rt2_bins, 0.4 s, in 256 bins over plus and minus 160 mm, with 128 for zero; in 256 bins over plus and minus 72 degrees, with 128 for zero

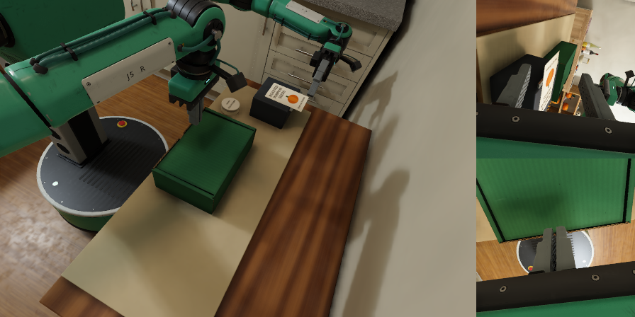R 544 -102 163, 0 0 -100, 0 -100 0, 3. L 741 247 111, -2 -96 -29, -1 -29 96, 60. Base. Camera 759 -458 578, -17 58 -80, 89 43 13

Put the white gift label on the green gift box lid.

0 128 128 128 128 128 128 239 129 117 113 112 128 128 194 128 128 128
